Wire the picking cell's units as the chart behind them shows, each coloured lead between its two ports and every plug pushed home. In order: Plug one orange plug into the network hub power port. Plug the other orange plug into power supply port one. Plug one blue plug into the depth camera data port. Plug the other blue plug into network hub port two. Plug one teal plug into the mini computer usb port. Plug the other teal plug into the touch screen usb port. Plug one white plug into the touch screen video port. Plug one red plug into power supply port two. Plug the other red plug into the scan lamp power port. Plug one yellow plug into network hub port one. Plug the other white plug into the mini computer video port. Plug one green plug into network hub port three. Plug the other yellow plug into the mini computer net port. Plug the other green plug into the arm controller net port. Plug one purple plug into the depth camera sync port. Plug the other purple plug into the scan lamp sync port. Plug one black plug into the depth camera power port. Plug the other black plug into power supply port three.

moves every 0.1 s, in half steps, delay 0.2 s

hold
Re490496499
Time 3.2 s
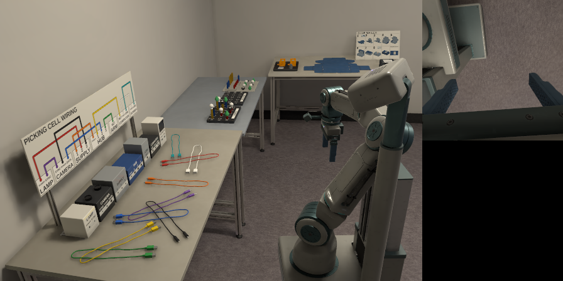C527 R603683557500600500506500600110e616622470

Re476490497
hold
hold
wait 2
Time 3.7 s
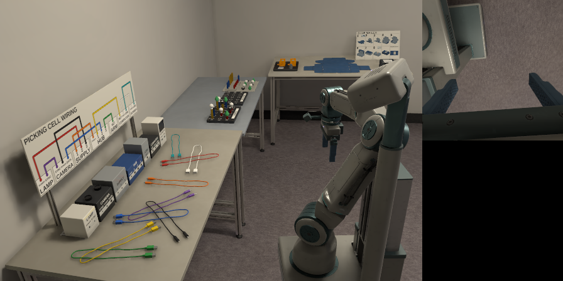C527 R603683557500600500506500600110e613621470

hold
B500500499
B499500493
B497500484
B494500472
B492500463
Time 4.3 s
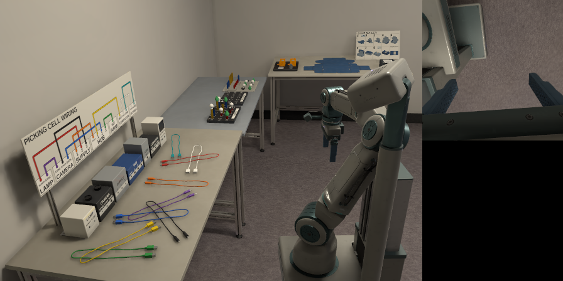C527 R604683557500600500507500600110e613621470

B490500454
B489501446
R501500499 B488501439
B486501433
B485501428
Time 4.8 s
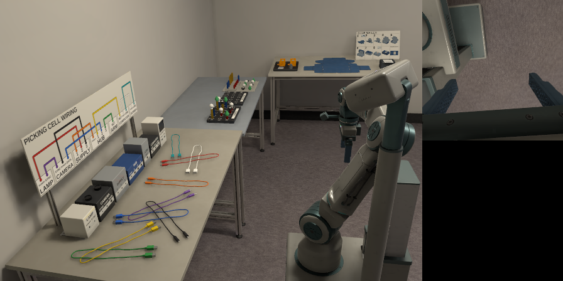C527 R622683552500600500525500597110e615621465

B484501423
B484501420
B483501417
B483502416
B482502416
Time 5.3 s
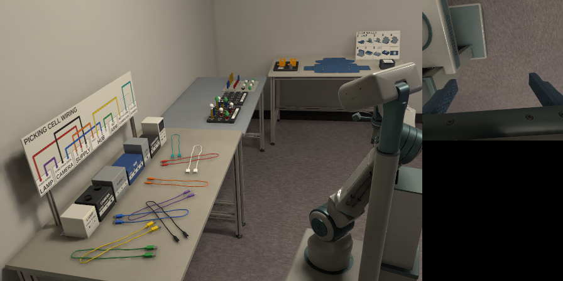C527 R645683541500600500548500588110e617621458

B483502418
B484501422
B485501425
B485501430
B486501435
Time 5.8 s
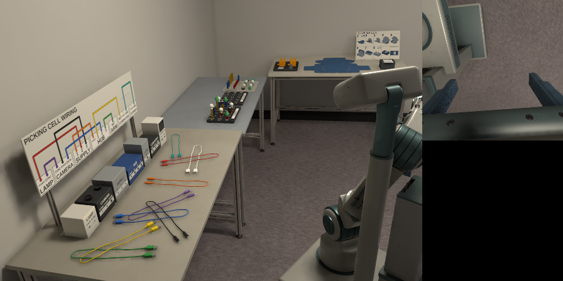C527 R670683518500600500574500568110e616621448

B488501443
B490501450
B492501459
B493501468
B495501477
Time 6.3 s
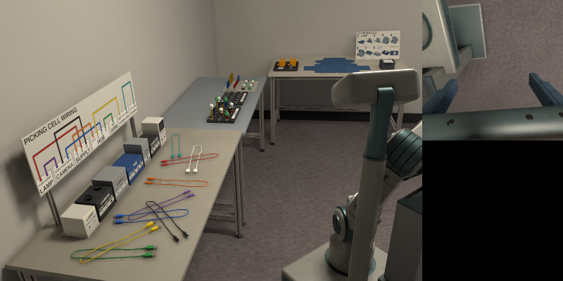C527 R681683499500600500586500551110e614621442

B497501487
R500500503 B501501495
B507501497
B516500494
B525500488
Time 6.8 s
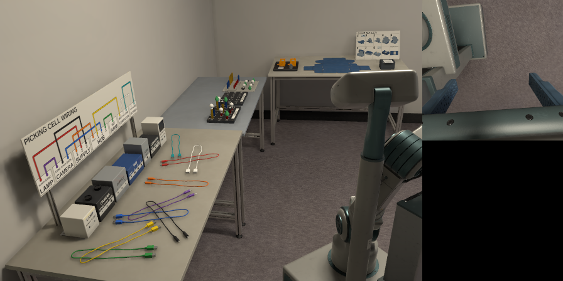C527 R683683496500600500588500547110e614621441

B535500482
B543499478
B550499475
B557499473
R500500500 B562498472
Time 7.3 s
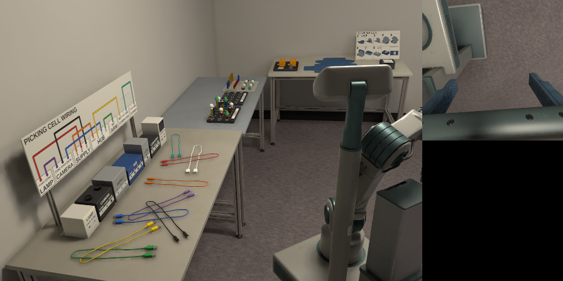C527 R676683508500600500590500543110e606621454

B566498469
B569498469
B571498470
B572497469
B571497469
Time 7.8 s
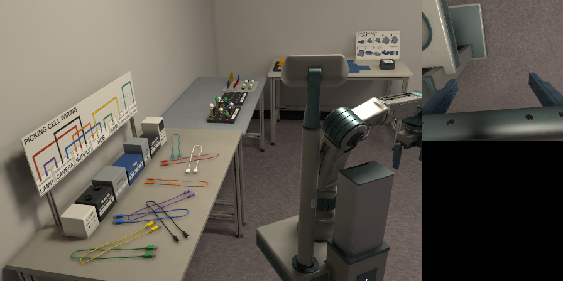C527 R665683532500600500594500534110e590621485

B568497471
B564498475
B559498478
B553498480
B546498481
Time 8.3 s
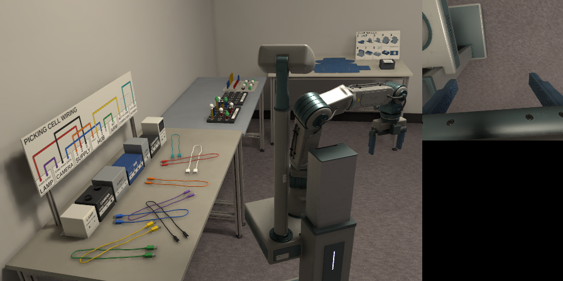C527 R656683559500600500597500524110e576621521

B538499486
B530499490
B521499494
B511499496
B504499502
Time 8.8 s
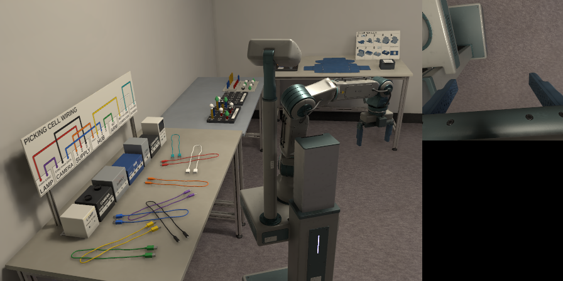C527 R652683576500600500598500518110e569621546

B502499508
B504499518
B506499529
R500500503 B509500539
B511500547
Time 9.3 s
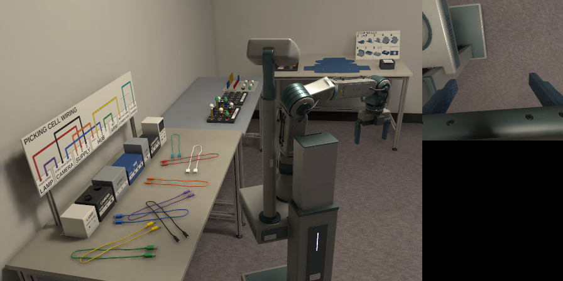C527 R652683580500600500598500521110e570621547

B514500555
B515500563
B517500571
B518501577
R499498501 B519501582
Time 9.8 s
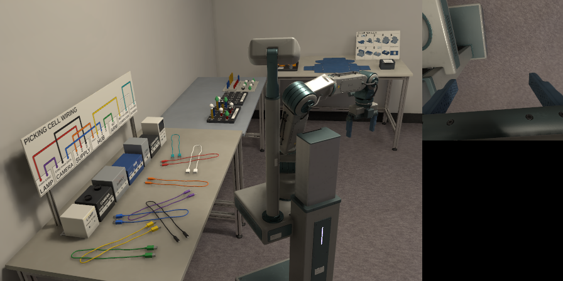C527 R647683600500600500592500538110e572621552

B520501586
R500500500 B521501588
B522502590
B521502591
B521502589
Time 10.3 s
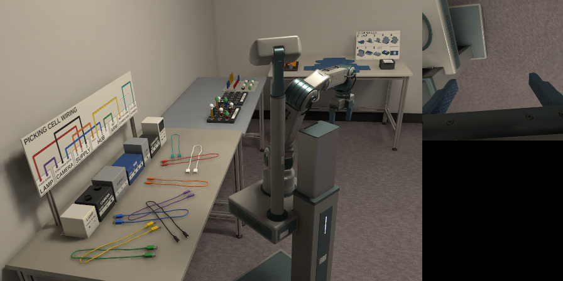C527 R633682628500600500578500563110e575621561

B520502585
B520502581
B518502576
B517501569
B515501562
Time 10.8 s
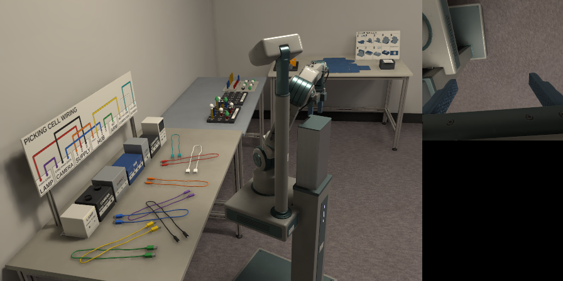C527 R609683654500600500553500585110e576621573

B513501554
B511501547
B509501537
B507501527
R501500499 B505500516
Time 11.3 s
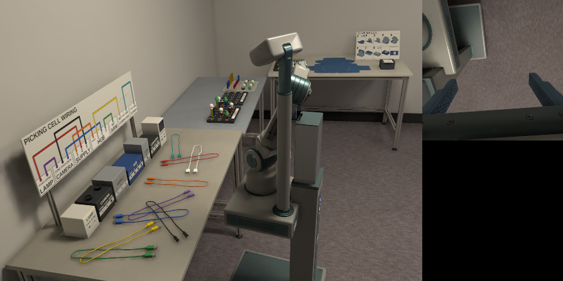C527 R593683664500600500537500593110e574621578

B502500506
hold
hold
hold
hold
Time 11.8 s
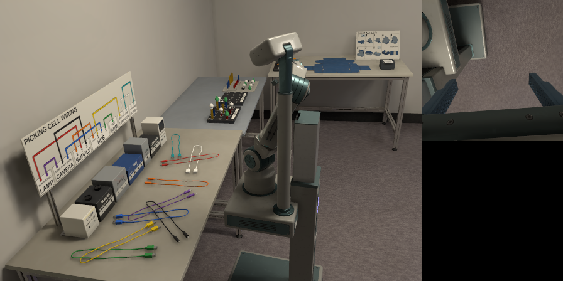C527 R588683666500600500533500594110e574621579

Re490496502 B500500500
Re468486506
Re450480511
Re447480514
R500498500e450484514
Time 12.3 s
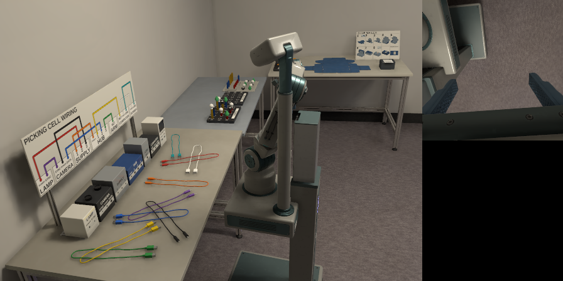C527 R589683666500600500533500594110e571620580

Re453486514
Re456488517
Re460488515
Re463490515
Re465492515
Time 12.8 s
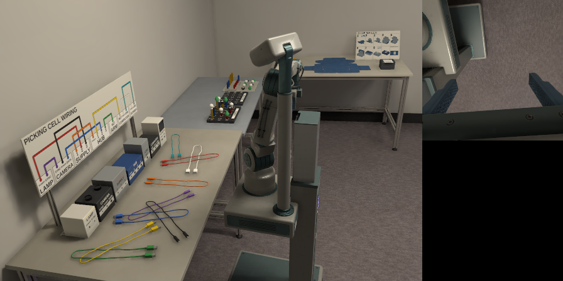C527 R589682666500600500533500594110e558615584

Re467494513
R497500500500500500460e470494513
R479504497500500500460e480498496
R453512493501498501460e492504476
R421522489502498504460e492508461
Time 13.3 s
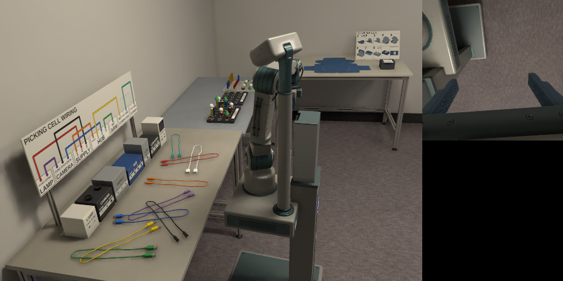C527 R587683666500600500533500594076e548613587

R394530486502498507460e492512452
R377532485502498507488e483512453
R370534484503498508500e476512457
R367534484503498508500e477510463
R367536484502496510500e483510468
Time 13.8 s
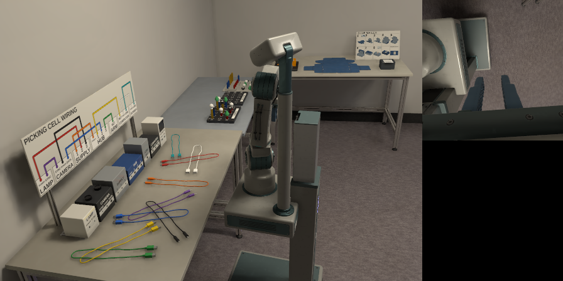C527 R560691662495600502532500595026e544616576

R369534482503496511500e484510475
R367534484504496514500e483508480
R367534484504496514500e485504490
R367534484502496513500e491500498
R367534484502496513500e499496507
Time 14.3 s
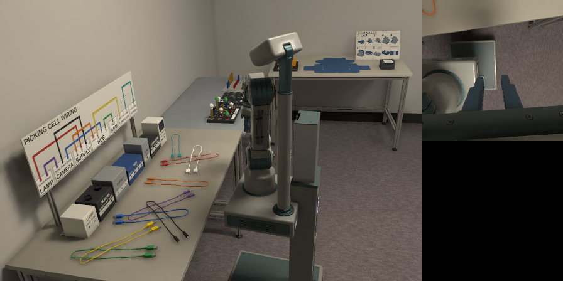C527 R525700657487599504529500596026e539618570

R367534484504496514500e504492520
R366534485504496514500e505488531
R366534482504496514500e501484547
R366534482504494514500e495482560
R366532482504494514500e489482576
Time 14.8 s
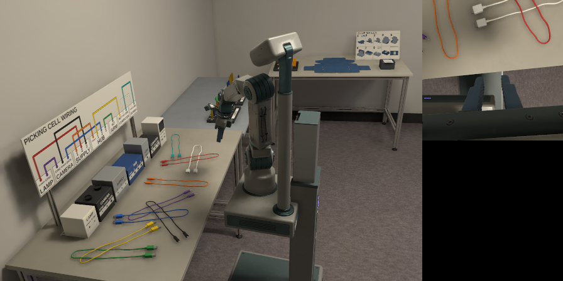C527 R490710653477597506526500597026e539616577

R366534485502496513500e483484592
R366534485502498513500
R372532485502498513500
R379530486503496511500
R380528487502496513500
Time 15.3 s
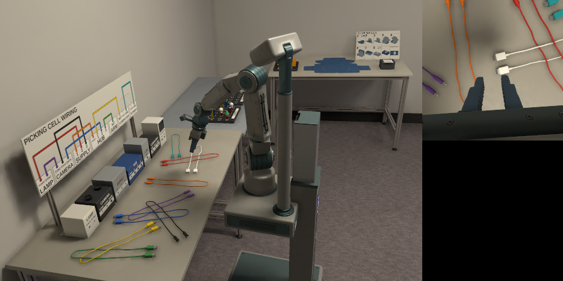C527 R460718648469595508523500597026e536612596

R379528486501496511500
R377530485502498510500
R373532483502498510500
R376540483502498510500
R390554488503498508500
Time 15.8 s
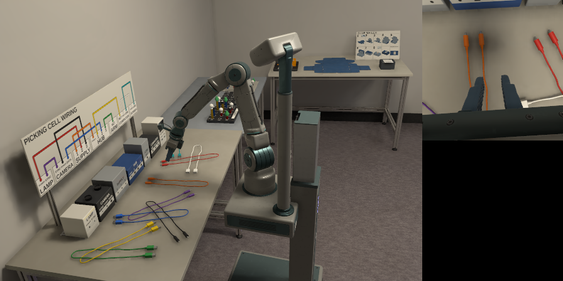C527 R425727644460591508520500598026e518618631

R416564489502498507500
R453558496
R483542501502500504500
R495520503
hold
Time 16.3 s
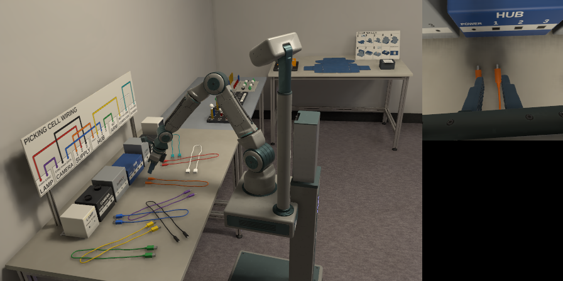C527 R408740641456590507518501598026e499627635

hold
R501500501
R500508503
R495528512501502499500
R493546517
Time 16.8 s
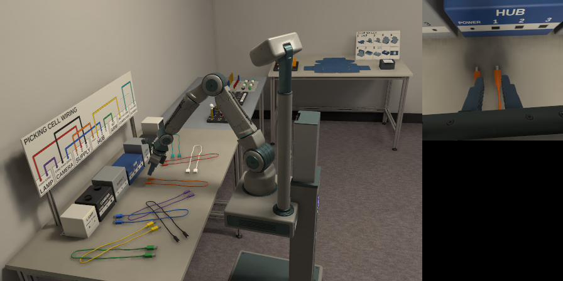C527 R407741641455589508518500598026e497628633

R494550510500502500500
R499538504
R500520500
hold
hold
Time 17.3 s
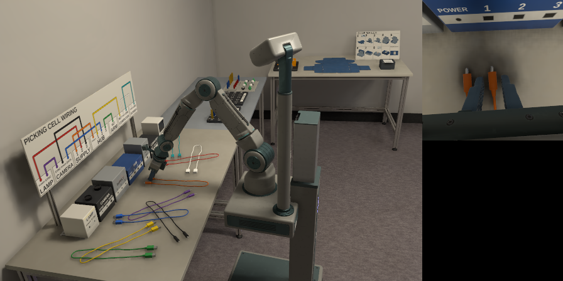C527 R406752644456589509520500598026e490632633

R501500501500500500474
hold
hold
hold
R500498500
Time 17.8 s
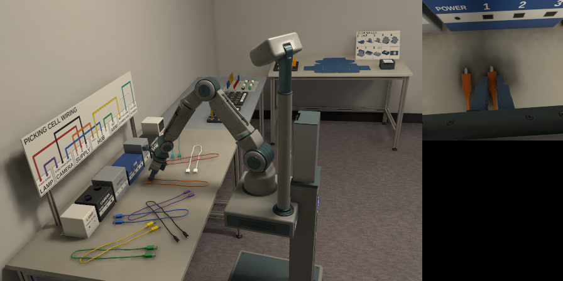C527 R406752644456589509520500598011e489632633

R499480499
R501454496500502500500
R504432477
R507424453500504500500
R495444442500506500500
R480480445
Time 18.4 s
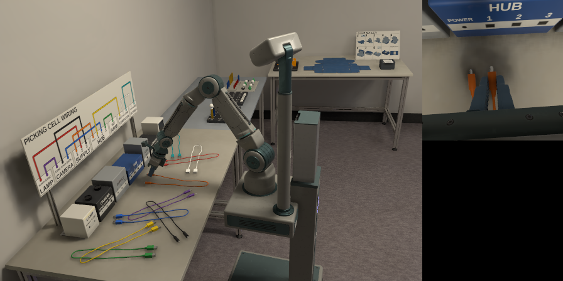C527 R407744642456589509521500598011e494628632

R454516470500504500500
R435536498
R434536511
R447520514
R471506509
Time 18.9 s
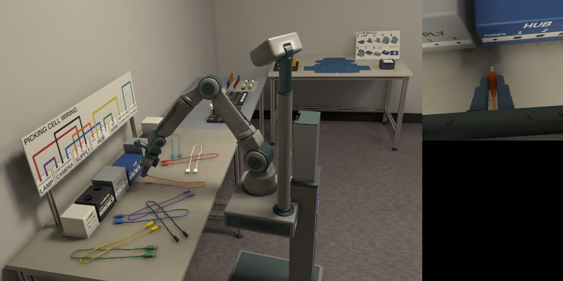C527 R397742633457589511524500597011e487632626

R489500503
hold
hold
hold
R503504508
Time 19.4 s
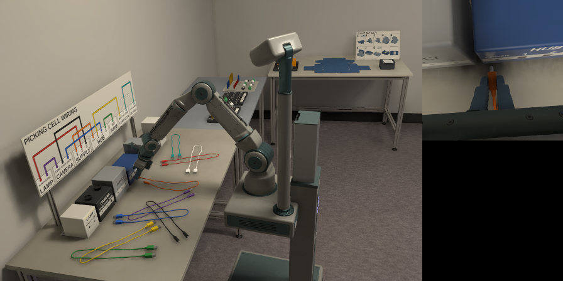C527 R391743634456589511524500597011e484634628

R507508517500500503500
R506508514
hold
R500500500
hold
